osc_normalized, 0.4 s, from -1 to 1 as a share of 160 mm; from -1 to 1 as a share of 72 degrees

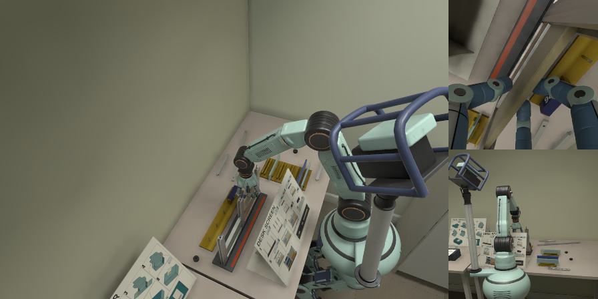R 398 -36 153, -5 0 -100, 98 -18 -5, 24, tips 0 -23 146, 15 10 146, -16 10 146. Base. Camera 213 721 1266, 24 -65 -72, -96 -27 -8

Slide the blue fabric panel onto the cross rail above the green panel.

[-0.001, 0.000, 0.036, 0.000, 0.000, 0.000, 0.62, 0.000, 0.010, 0.000, 0.000, 0.000, 0.000, 0.000, 0.000, 0.000, 0.000, 0.000, 0.000]
